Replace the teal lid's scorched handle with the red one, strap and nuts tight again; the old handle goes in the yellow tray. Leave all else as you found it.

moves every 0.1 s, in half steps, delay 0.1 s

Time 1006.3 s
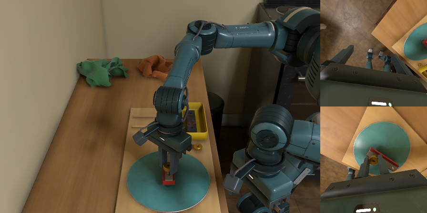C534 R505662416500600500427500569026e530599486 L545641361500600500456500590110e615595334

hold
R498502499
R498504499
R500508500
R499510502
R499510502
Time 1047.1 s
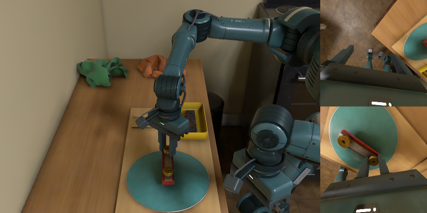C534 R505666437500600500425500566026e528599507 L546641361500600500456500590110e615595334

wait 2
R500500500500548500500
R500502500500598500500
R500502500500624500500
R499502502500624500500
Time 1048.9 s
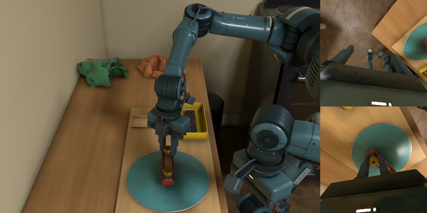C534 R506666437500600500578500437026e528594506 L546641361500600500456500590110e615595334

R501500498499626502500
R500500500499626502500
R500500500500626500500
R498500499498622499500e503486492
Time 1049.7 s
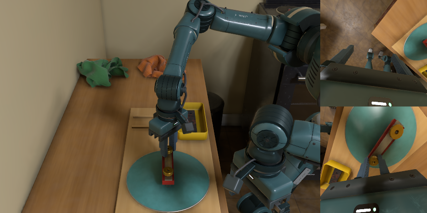C534 R506666436500600500423500437026e529589504 L546641361500600500456500590110e615595334

R498500499498574499500
R498500499499532502500
hold
R500500500500500500500
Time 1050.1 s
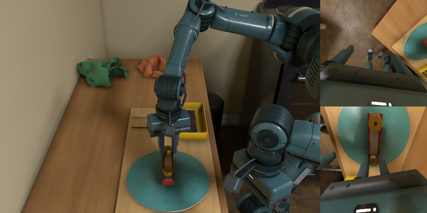C534 R506666436500600500403500476026e530588503 L545641361500600500456500590110e615595334

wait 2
R500500500500498500510
R500500500500488500507
R500500500500452500500
R500500500500412500500
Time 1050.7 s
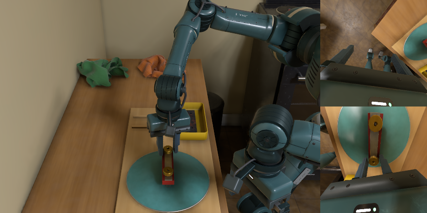C534 R505666436500600500405500470033e529588503 L545641361500600500456500590110e615595334

R500500500500390500500e498508503
R499500502500382500500
R500500500502382501500
R500500500502382501500
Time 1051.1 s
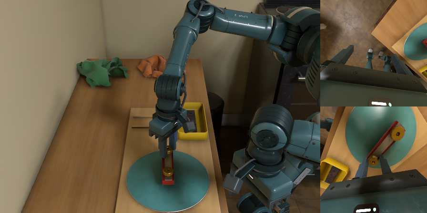C534 R505666436500600500444500417033e529590504 L545641361500600500456500590110e615595334

R501500498500380500500
R499500502500380500500
R502500501501382498500e500502500
R500498500502382501500
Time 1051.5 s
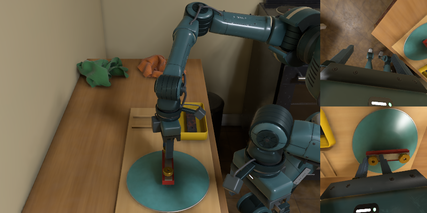C534 R505666437500600500525500403033e529593505 L545641361500600500456500590110e615595334

R498498499502382501500
R500500500500382500500
R500500500500382500500
R502500501500382500500
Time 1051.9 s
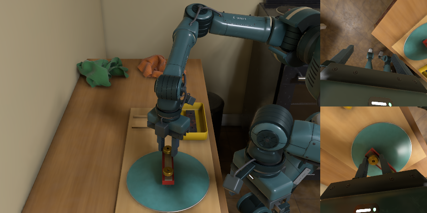C534 R505666436500600500589500454033e528594505 L546641361500600500456500590110e615595334

R500500500500380500500
R500500500502382501500
R500500500502382501500e499502497
R500500500503382499500
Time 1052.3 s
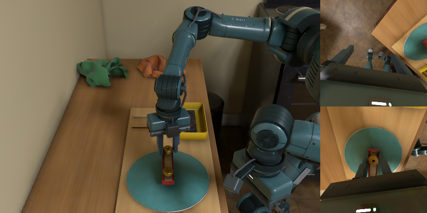C534 R505666437500600500593500536033e528596506 L545641361500600500456500590110e615595334

R500498500501382498500
R500500500501382498500
R499500502500380500500
R500500500500380500500e501500503
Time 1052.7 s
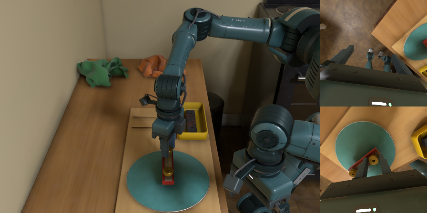C534 R505665437500600500535500594033e528597506 L545641361500600500456500590110e615595334

R500500500500382500500
R500498500500390500487
R500500500502430501500
R500500500500472500500
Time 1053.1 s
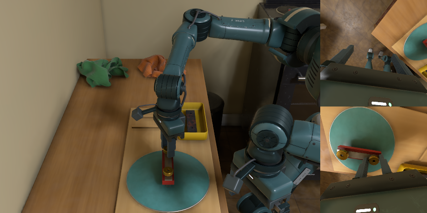C534 R505665437500600500454500589029e528598507 L546641361500600500456500590110e615595334

R500500500500494500500
R500500500500508500500
R500500500500548500494
R500500500500590500500
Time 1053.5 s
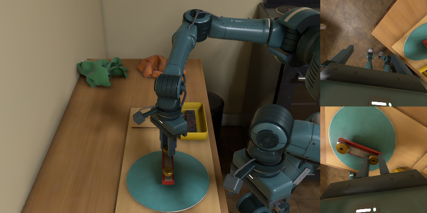C534 R505665437500600500445500584026e528598507 L545641361500600500456500590110e615595334

R500500500500614500500
R500500500500618500500e501490498
R500500500500620500500
R500500500500618500500
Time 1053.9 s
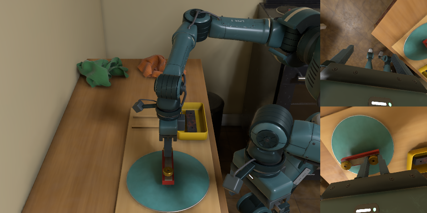C534 R505665437500600500514500599025e528598506 L545641361500600500456500590110e615595334

R500500500497620501500
R500500500497618501500e501488498
R500500500500620500500
R500500500500618500500
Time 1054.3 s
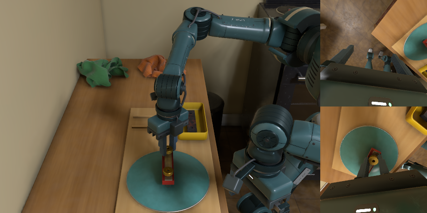C534 R505665437500600500584500555025e528596506 L545641361500600500456500590110e615595334

R500500500500620500500
R500500500499620502500
R500500500499620502500
R500500500498620499500e501488498
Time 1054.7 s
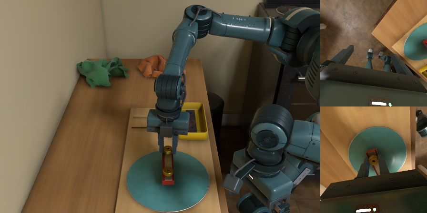C534 R505665437500600500596500474025e528595506 L545641361500600500456500590110e615595334

R500500500500620500500
R500500500500620500500
R500500500499618502500
R500500500499620502500
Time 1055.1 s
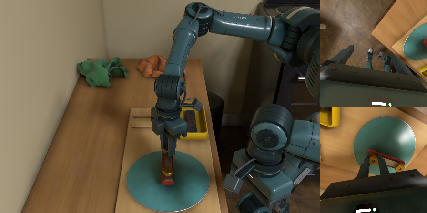C534 R505665437500600500544500410025e529593505 L545641361500600500456500590110e615595334

R500500500500620500500e503486495
R500500500498620499500
R500500500498620499500
R499500502500620500500
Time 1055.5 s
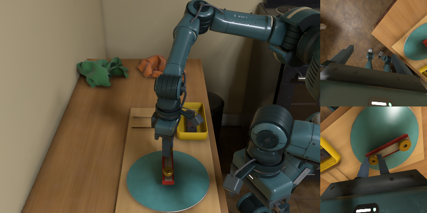C534 R505666437500600500462500408025e529590504 L546641361500600500456500590110e615595334

R499500502499620502500
R499500502499612502500e503484495
R499500502500572500500
R499500502500528500500
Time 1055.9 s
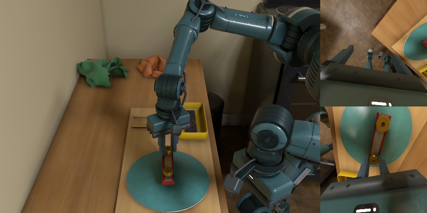C534 R506666437500600500406500467025e530588504 L545641361500600500456500590110e615595334

hold
hold
R499500502500498500510
R499500502500488500508
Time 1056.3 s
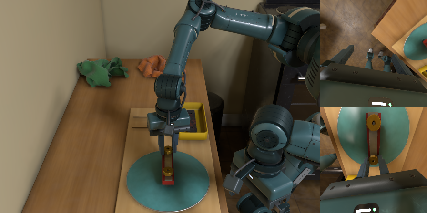C534 R506666437500600500402500479025e530587503 L545641361500600500456500590110e615595334

R500500500500452500500
R501500498500412500500
R500500500502388501500
R500500500502384501500
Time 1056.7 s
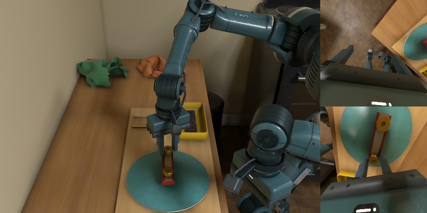C534 R505666437500600500414500449033e529589504 L545641361500600500456500590110e615595334

R500500500500380500500
R501502498500382500500e499504502
R500500500500380500500
R501498498502382501500
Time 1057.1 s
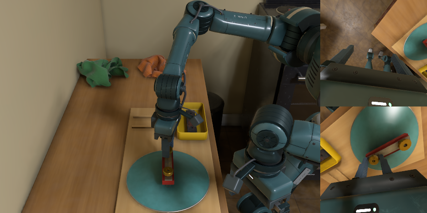C534 R505666437500600500481500402033e529591505 L545641361500600500456500590110e615595334

R500500500502380501500
R500500500501380498500
R500502500501380498500
R500500500500382500500
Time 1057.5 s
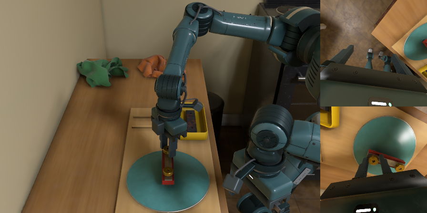C534 R506666437500600500561500421033e529593505 L545641361500600500456500590110e615595334

R500500500500382500500
R500500500500382500500e500500500
R500500500500380500500
R500500500500380500500
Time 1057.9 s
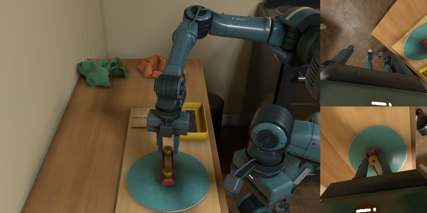C534 R505666437500600500600500493033e528595506 L545641361500600500456500590110e615595334

R500500500500382500500
R500500500502380501500
R500500500502380501500
R500500500500382500500
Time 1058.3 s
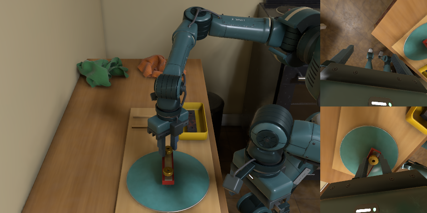C534 R505666437500600500571500571033e528597506 L545641361500600500456500590110e615595334

R500500500500382500500
R500500500500382500500e500498500
R500500500502382501500
R500500500502388501487
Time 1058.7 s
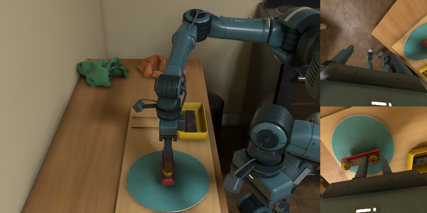C534 R505666437500600500494500600033e528598507 L545641361500600500456500590110e615595334

R501502498501428498500
R500500500501472498500
hold
R500500500500508500500
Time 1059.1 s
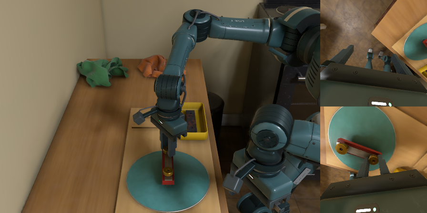C534 R505666437500600500444500583026e528598507 L545641361500600500456500590110e615595334

R500500500499548502493
R500500500499590502504
R500500500500612500500
R500500500500618500500e500492496
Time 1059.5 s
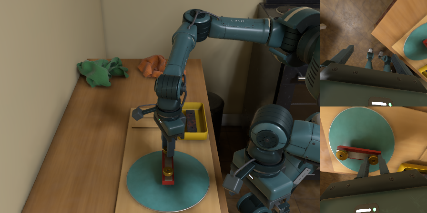C534 R505666437500600500473500596026e528598507 L545641361500600500456500590110e615595334

R500500500498618499500
R500500500498620499500
R500500500499620502500
R500500500499620502500e501488498
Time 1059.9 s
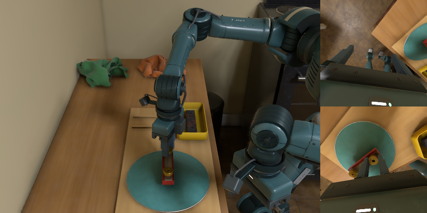C534 R505666437500600500554500584026e528597506 L545641361500600500456500590110e615595334

R500500500500620500500
R500500500498620499500
R500500500497620501500
R500500500499620502500
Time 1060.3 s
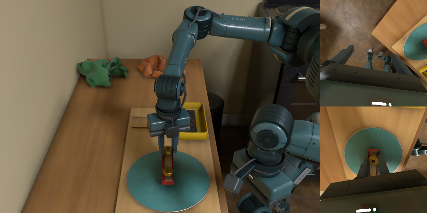C534 R505666437500600500599500515026e528596506 L545641361500600500456500590110e615595334

R500500500500618500500e502486497
R500500500500620500500
R500500500500618500500
R500500500500620500500
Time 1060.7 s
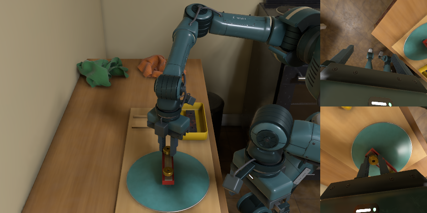C534 R505666437500600500576500436026e528594505 L545641361500600500456500590110e615595334

R500500500500618500500
R500500500499620502500e502488497
R500500500497620501500
R500500500497618501500
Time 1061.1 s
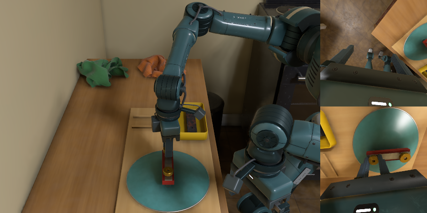C534 R505666437500600500502500400026e529592505 L545641361500600500456500590110e615595334

R500500500498618499500e503484495
R500500500500620500500
R500500500500620500500
R500500500500612500500
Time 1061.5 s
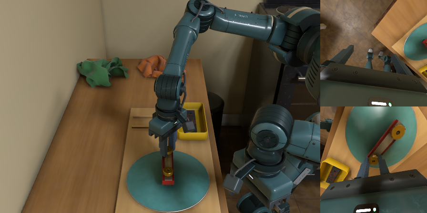C534 R505666437500600500427500432026e529589504 L546641361500600500456500590110e615595334

R500500500499572502500
R500500500499530502500
hold
hold
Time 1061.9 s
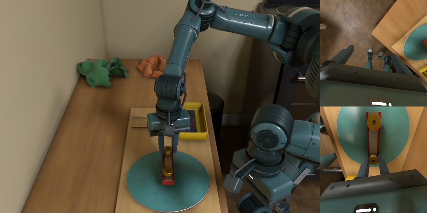C534 R505666437500600500402500479026e530588503 L545641361500600500456500590110e615595334

R500498500500498500510
R500498500500488500507
R500500500500452500500
R500502500500412500500
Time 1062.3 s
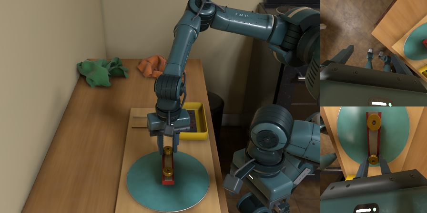C534 R505666437500600500403500477035e530588503 L545641361500600500456500590110e615595334

R500500500500390500500
R500500500500384500500
R500500500500380500500
R500500500500380500500e499504502
